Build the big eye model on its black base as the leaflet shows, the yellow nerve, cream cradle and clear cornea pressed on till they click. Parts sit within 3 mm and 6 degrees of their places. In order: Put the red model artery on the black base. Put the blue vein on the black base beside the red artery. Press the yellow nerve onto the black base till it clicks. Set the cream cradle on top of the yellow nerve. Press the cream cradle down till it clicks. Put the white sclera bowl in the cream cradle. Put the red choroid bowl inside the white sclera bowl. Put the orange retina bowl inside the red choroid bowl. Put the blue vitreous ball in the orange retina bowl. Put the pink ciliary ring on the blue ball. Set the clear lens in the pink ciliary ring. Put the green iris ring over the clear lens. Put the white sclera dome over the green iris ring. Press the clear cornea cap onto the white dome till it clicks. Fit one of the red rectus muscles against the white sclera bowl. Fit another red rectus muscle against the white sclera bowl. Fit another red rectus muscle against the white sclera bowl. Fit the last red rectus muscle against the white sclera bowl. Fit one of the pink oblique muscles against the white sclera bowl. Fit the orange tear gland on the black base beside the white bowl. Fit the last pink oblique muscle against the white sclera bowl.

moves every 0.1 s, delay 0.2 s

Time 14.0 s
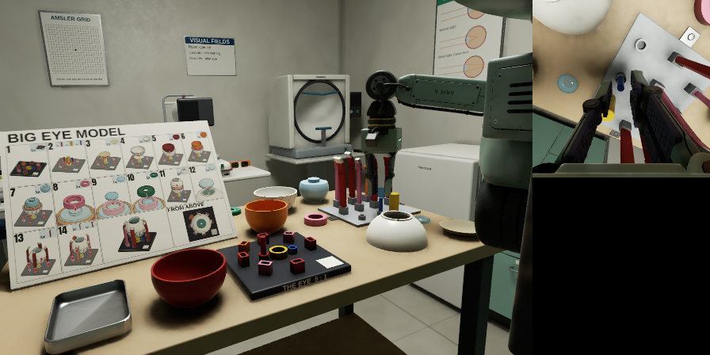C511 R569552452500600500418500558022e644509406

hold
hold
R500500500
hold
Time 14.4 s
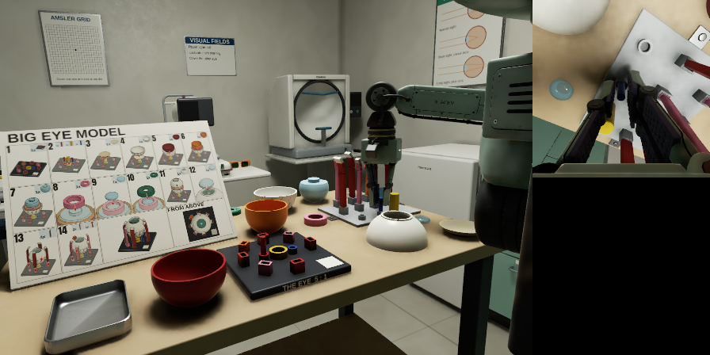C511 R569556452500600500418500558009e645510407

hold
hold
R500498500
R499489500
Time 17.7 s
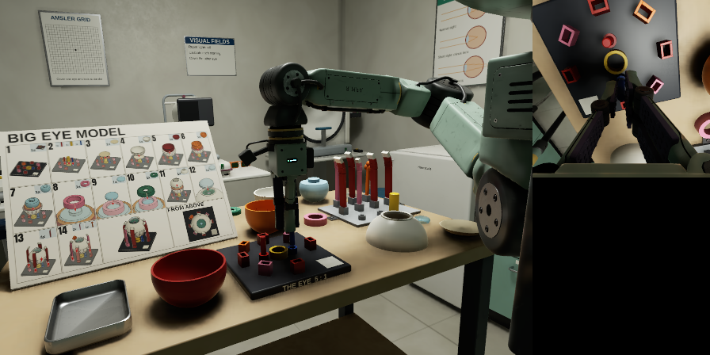C511 R508551399499600500483500599008e592501431

R500506500
R500505500
R500505500
R500505500
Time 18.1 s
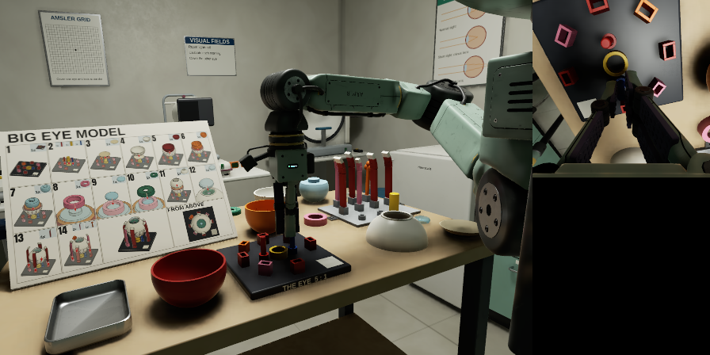C511 R508553399499600500483500599008e592502431

hold
hold
hold
R500501500500500500511
hold
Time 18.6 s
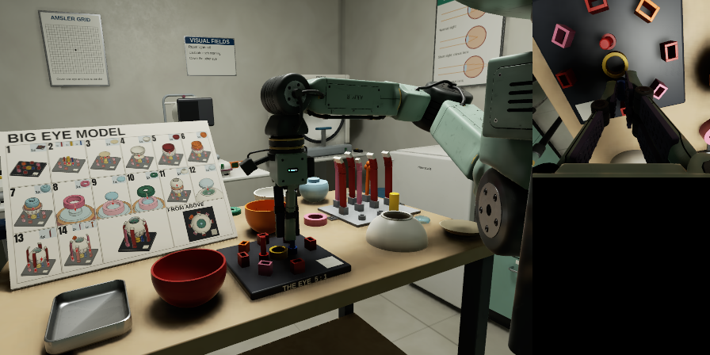C511 R508554399499600500483500599008e592502431

hold
hold
hold
hold
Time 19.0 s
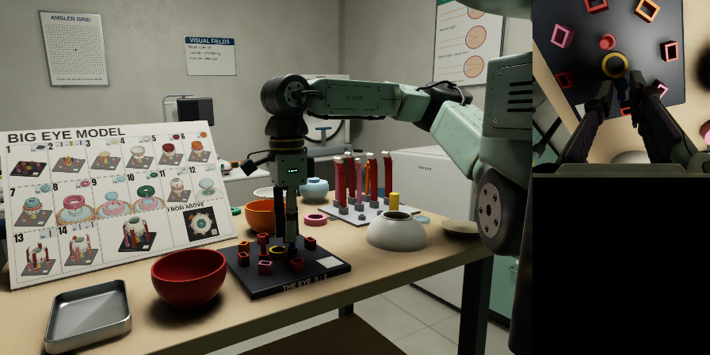C511 R508555399499600500483500599020e592502431

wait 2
R500489500
R501479501
R503476503500502500500
R507481507500504500500
R512486511500507500500
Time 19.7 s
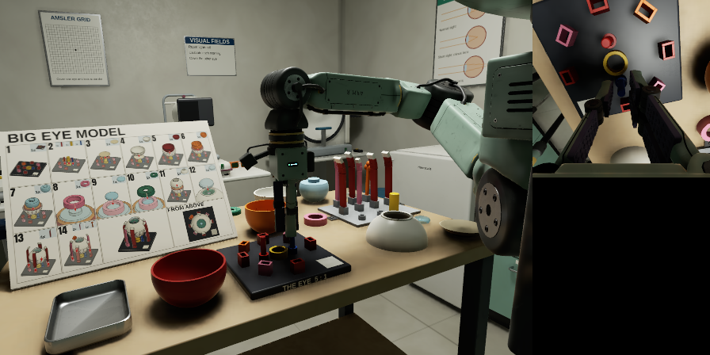C511 R508549400499600500483500599020e593500430

R518488516500510500500
R528490526500515500500
R538492535500520500518
R546496541500525500500
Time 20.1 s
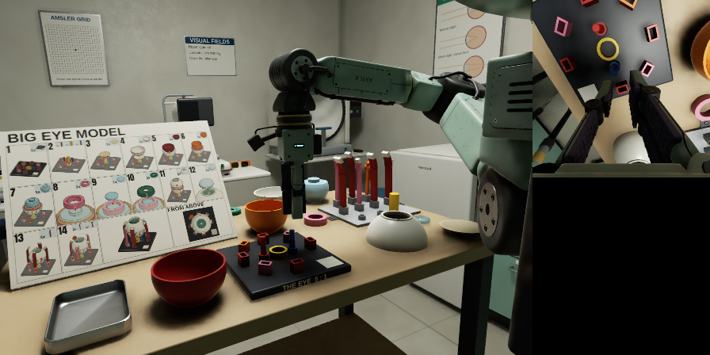C511 R516543406499600500498500600020e603498428

R550499544500527499500
R550500545500527499500
R549501545500527499500
R550502546500527499500e540509478
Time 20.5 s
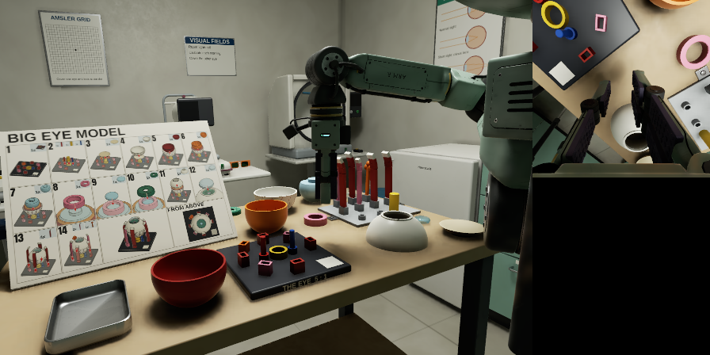C511 R534542421499600500529500596034e625501419

R551503547500527499500
R550503546501527499500
R550503545501527499500
R545504540501524499500
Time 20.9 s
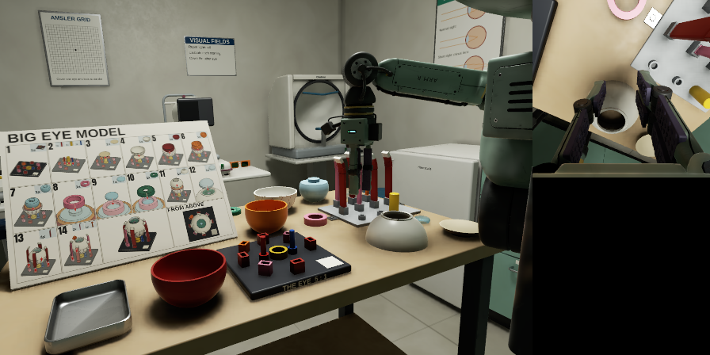C511 R555543439499600500563501578038e639504410

R539505535501521499500
R529505527501516499500
R520504520501512500500
R514504514500508500500
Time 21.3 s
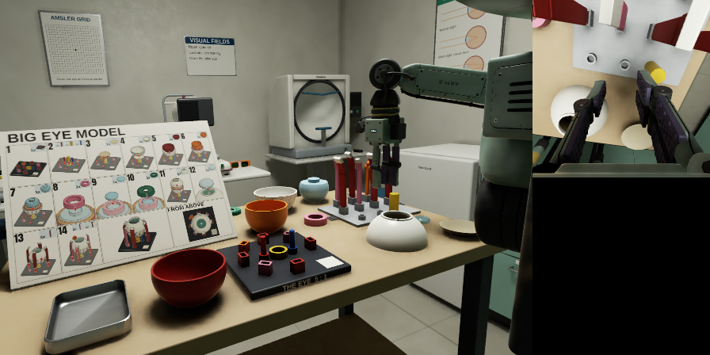C511 R573544454500600500585500552038e646505404

R511503511500506499500
R507502508501504499500
hold
R500500500
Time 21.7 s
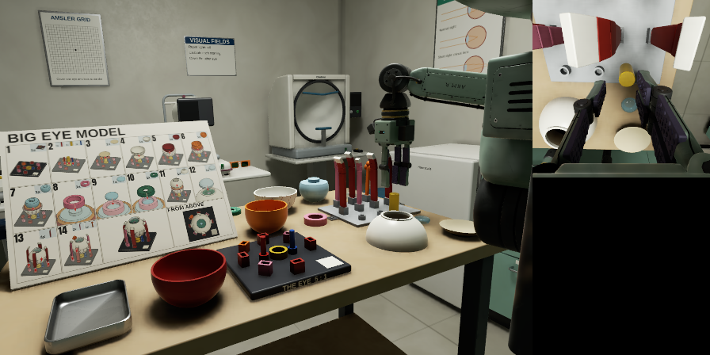C511 R580546460500600500591500542038e646506403

hold
R500501500
R500510500
R501519499499499500500
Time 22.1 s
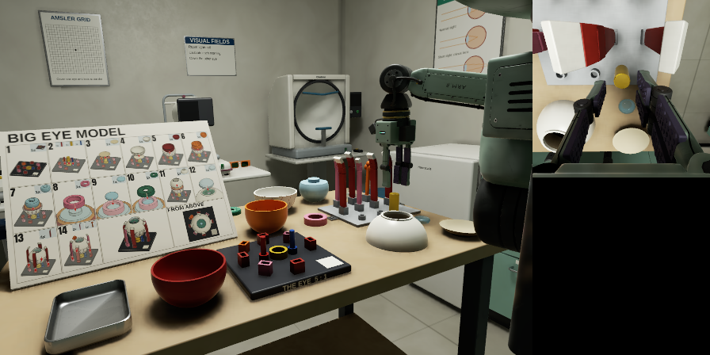C511 R580546460500600501591499542038e647506403

R501521499
R501516499500500500475
R500508499
R500503500
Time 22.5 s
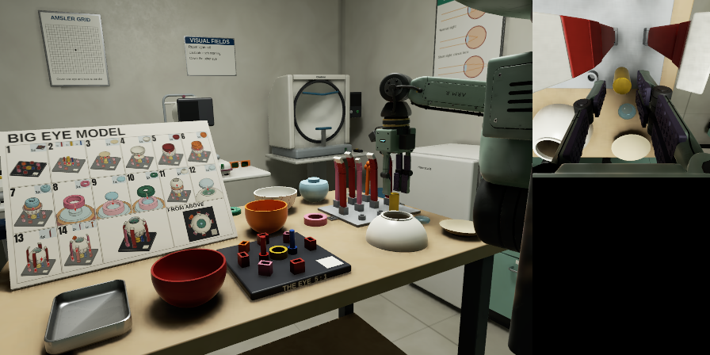C511 R580553459500600500591500542038e648509403

hold
hold
hold
hold
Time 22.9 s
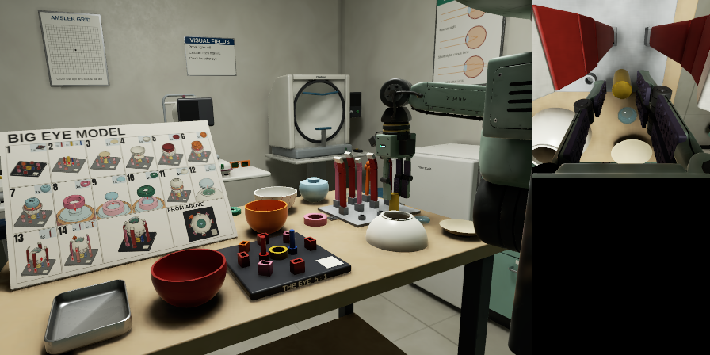C511 R580554459500600500591500542028e648509403

hold
hold
hold
R500498500
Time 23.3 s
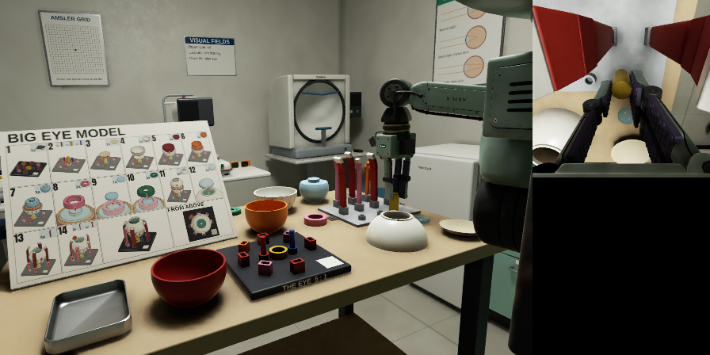C511 R580554459500600500591500542022e648509403

R498492498500499500500
R496485497500498501500
R492483494500496501500
R488486491500494500500
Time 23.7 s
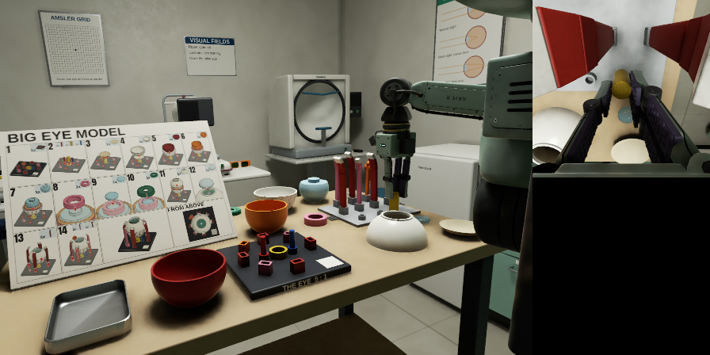C511 R579551459500600501590500543022e648508403

R479487485500490500500
R469487479500486500500
R459489472500480500500
R450492466500475500500e476497521
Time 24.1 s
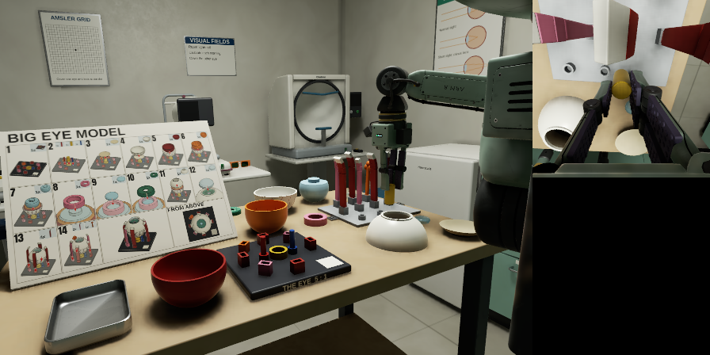C511 R571545453499600501584500555022e645505405

R444494463500473501500
R444496463500473501500
R444496462500473501500
R444497462499473501500
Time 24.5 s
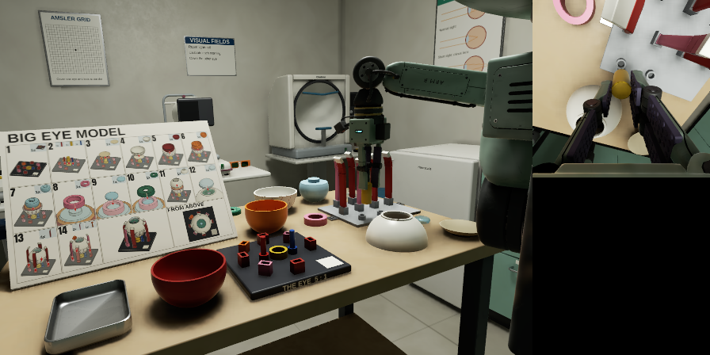C511 R549542440499600501559499581022e634503414

R443498462499472501500
R443499461500472501500
R446500461500472501500
R447500460499472502500
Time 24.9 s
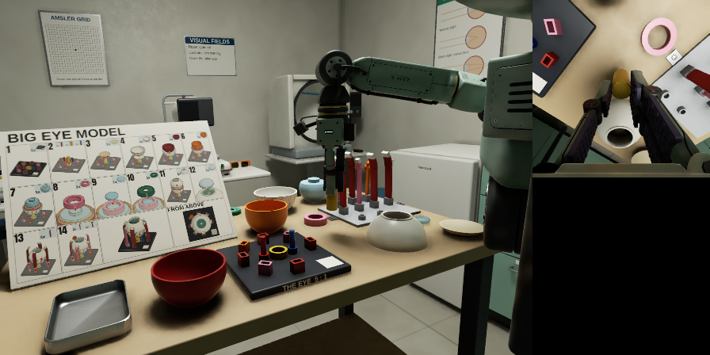C511 R528541427499600501528500596022e614500424

R452502461499473501500
R461503464500476501500
R473504471500480501500
R483505476500484500500
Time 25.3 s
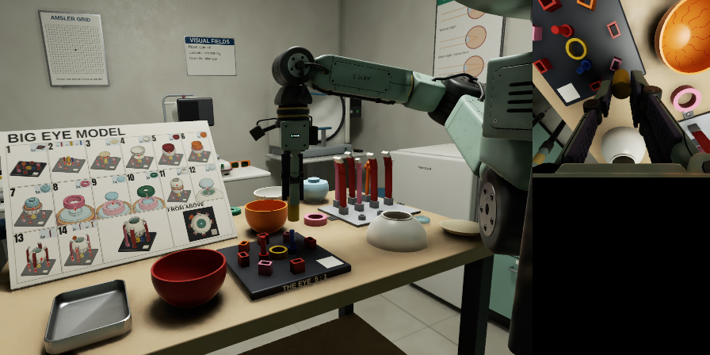C511 R508542412498600500490500599022e593499430

R493507480500488499500
R499509480500489499500
R504510480500489499500
R506509483500491499500
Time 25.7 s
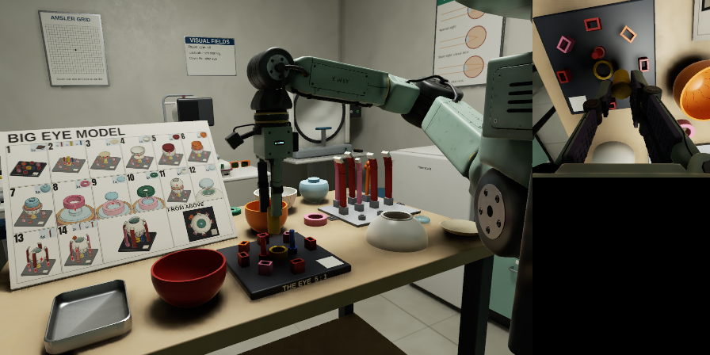C511 R501545401499600500466500594022e585500431

R505506489500494499500
hold
hold
hold
